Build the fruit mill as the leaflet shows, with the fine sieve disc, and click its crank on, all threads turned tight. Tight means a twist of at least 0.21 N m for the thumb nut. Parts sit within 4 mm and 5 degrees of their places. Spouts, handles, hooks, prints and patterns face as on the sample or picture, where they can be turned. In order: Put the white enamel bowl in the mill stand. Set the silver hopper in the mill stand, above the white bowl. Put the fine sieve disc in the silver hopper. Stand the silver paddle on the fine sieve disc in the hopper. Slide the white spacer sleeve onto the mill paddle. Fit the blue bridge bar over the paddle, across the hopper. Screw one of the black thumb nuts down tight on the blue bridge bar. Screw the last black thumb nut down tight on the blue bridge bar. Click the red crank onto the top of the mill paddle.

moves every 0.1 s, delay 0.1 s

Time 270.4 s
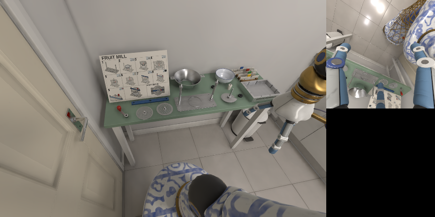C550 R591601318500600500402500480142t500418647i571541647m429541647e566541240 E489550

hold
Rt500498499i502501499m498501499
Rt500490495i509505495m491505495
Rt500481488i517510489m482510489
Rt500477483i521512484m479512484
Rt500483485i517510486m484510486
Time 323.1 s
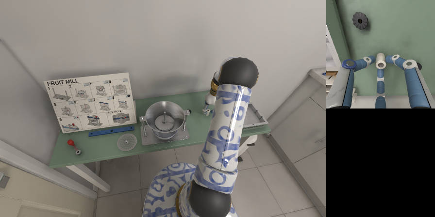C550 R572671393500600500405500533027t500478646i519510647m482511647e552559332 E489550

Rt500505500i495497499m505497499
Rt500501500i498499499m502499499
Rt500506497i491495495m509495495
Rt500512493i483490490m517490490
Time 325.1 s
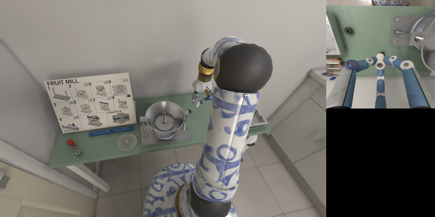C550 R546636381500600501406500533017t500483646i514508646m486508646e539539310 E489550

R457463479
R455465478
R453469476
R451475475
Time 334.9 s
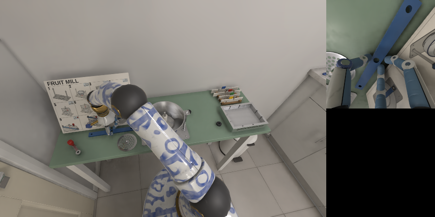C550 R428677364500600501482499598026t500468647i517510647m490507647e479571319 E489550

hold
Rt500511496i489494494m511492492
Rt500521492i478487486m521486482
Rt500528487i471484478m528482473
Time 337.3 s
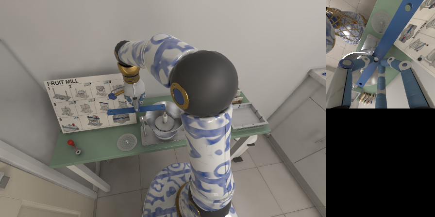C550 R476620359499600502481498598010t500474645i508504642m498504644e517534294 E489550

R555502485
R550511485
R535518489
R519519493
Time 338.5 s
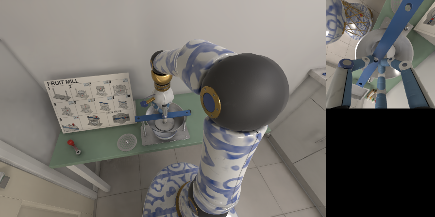C550 R503627356503600499482501598010t500474645i508504642m498504644e527531286 E489550

R504507521498501496500
R503510514499501498500
R501510506
R500508501
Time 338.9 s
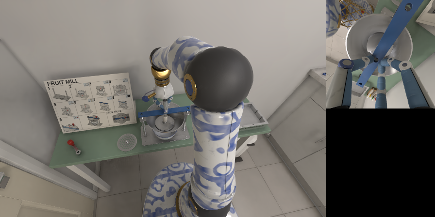C550 R505631364507600496484505599010t500474645i508504642m498504644e523534296 E489550

R500506500
R500506500
R500506500
R500507500
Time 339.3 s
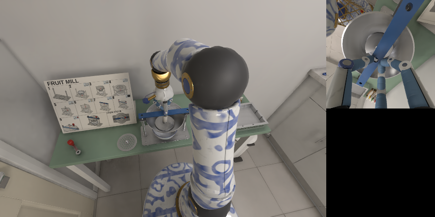C550 R504634364507600496484505599010t500474645i508504642m498504644e522534298 E489550

R500508500
R500509499
R500510500
hold
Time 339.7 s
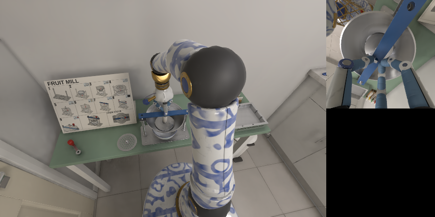C550 R504635364507600496484505599011t500475644i508505642m499505644e521535299 E489550

R500509500
Rt500520491
hold
R500505500
R500502500
R500500499501499500500
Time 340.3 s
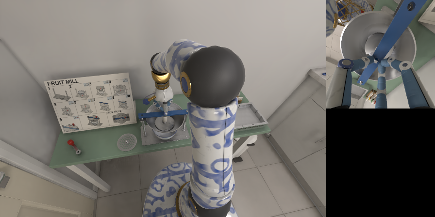C550 R504635364507600495484506599011t500475644i508505642m499505644e521535299 E489550

R500498498
R500498499500499500500
hold
R500499500
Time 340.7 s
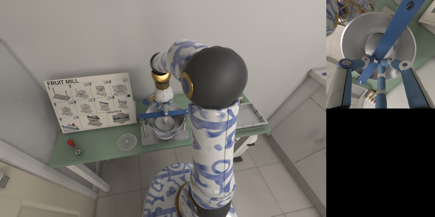C550 R504635364507600495483506598010t500474645i508504642m499504644e522535298 E489550

hold
hold
R500502500500500499500
R500505500501500497500
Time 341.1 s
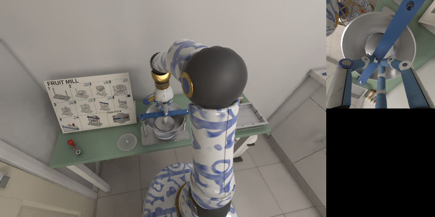C550 R504635364507600495483506598010t500474645i508504642m499504644e522535298 E489550

R500508500501500497500i479489484
R500510500500500498500
R500509500t500522490
R500507500500500499500
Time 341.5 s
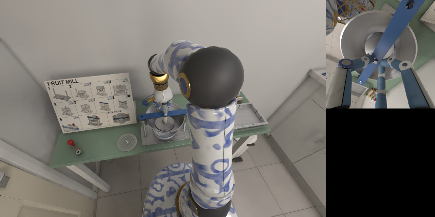C550 R504636364511599496483506598010t500474645i508504642m498503643e521535299 E489550

hold
hold
Ri480488485m523485479
Rt500514494i489494492m512491488
Rt500501500i508504502m489504500
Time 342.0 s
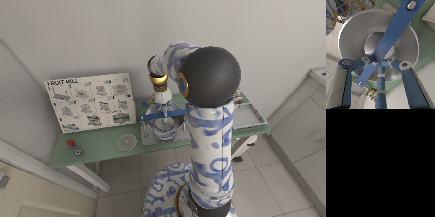C550 R504637364512599496483506598010t500474645i508505642m498503644e520535299 E489550

Rt500491502i522512505m473513503
Rt500488502i523513505m472513503
Rt500486503m478511503
Rt500488502m490505500
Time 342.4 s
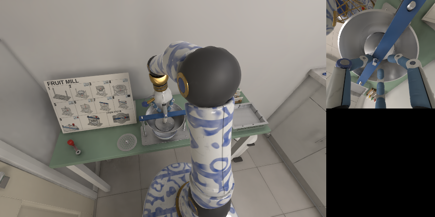C550 R504638364512599496483506598046t500467646i527515646m474515646e520535299 E489550

Rt500497500m497502500
R500498500t500502500
R501491500
R503482501i498499500m502499500
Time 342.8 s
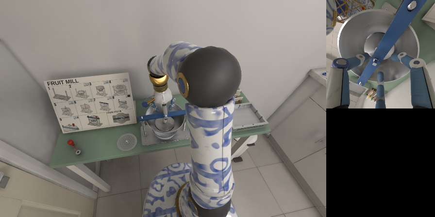C550 R504637364512599496483506598057t500462647i531518647m469518646e520535299 E489550

R513476505500498501500t500505500i496497500m504498500
R526476509500497501500t500506500m504498500
R541485513500495501500t500508498i492495498m508496498
R551497514499493502500t500502500i499500500m501499500
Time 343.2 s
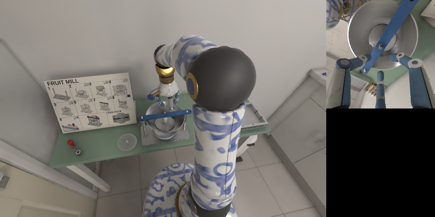C550 R512628367510599497480505598048t500468647i528516646m472516646e523534296 E489550

R555507514500491502500
R556513512500490502500m498501501
R554516510500489502500
R554519509501489502500
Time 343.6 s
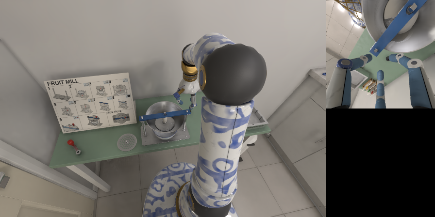C550 R536631372507600497466505594046t500469647i527516646m473515646e529534299 E489550

R553522507501489502500
R552524506501488503500
R551527505501488502500
R550529503501489502500
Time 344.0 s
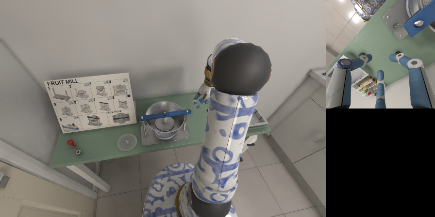C550 R559641375503600499450503587046t500469647i527516646m473515646e536538307 E489550

R548532502501490502500
R545535501501491501500
R539539499501493501500
R531540498501495501500
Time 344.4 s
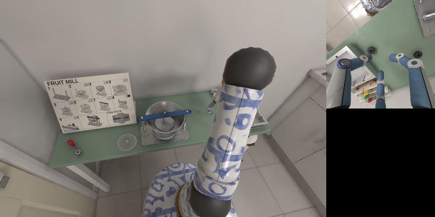C550 R579656376501600499438501579046t500469647i527516646m473515646e547544317 E489550

R518535498501497500500
R507526499
R502514499
hold
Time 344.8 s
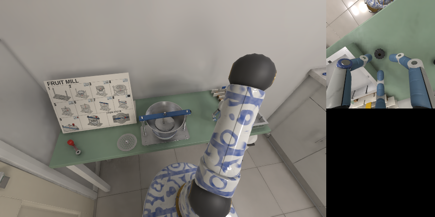C550 R586669375500600500435500576046t500469647i527516646m473515646e555552324 E489550

hold
hold
hold
R499507496
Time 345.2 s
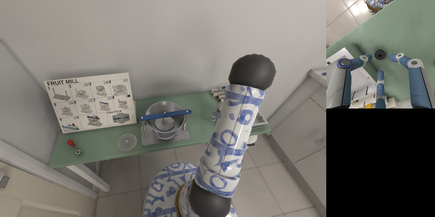C550 R586670375500600500435500576046t500469647i527516646m473515646e555552324 E489550

R498515492
R499517494
R500514497
R500508499
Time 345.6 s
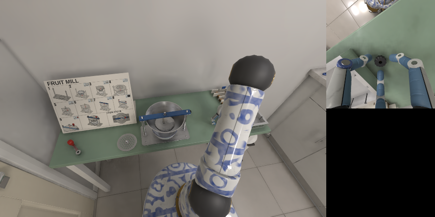C550 R586675373500600500435500576046t500469647i527516646m473515646e556553325 E489550

R500503500
hold
Rt500503500i498499500m502499500
Rt500506500i496498500m504498500
Rm504498500
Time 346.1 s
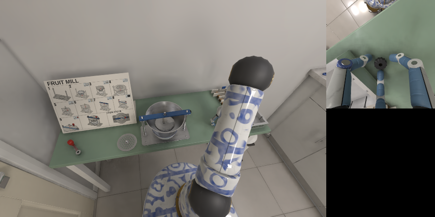C550 R586677373500600500435500576046t500470647i527516646m473515646e556554326 E489550

Rt500506500i496497500m504498500
Rt500505500i496497500m504498500
Rt500505500i496497500m504498500
Rt500505500i496498500m504498500
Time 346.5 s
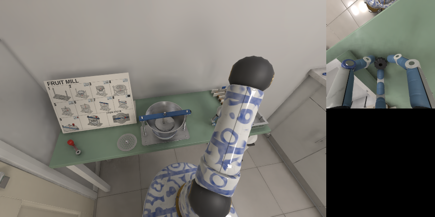C550 R586677373500600500435500576033t500477647i522513647m478513646e556554326 E489550

Rt500505500i496498500m504498500
Rt500501500i496498500m502499500
Rt500508496i491494495m509494495
Rt500515492i481489489m519488489
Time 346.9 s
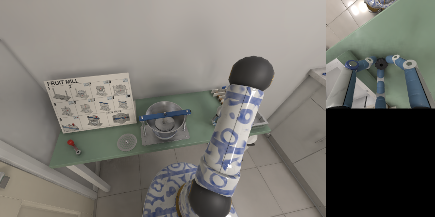C550 R586677373500600500435500576027t500481647i519511647m481512647e556554326 E489550

Rt500522488i474485483m527485483
Ri475485484m526486484
Rt500520489i476485484
hold
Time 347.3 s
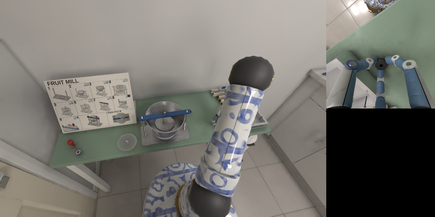C550 R586677373500600500435500576023t500483646i517510646m482510646e556554326 E489550

hold
R498489500500499500500
R496477500500497500500
R490467500500489500500e488483484
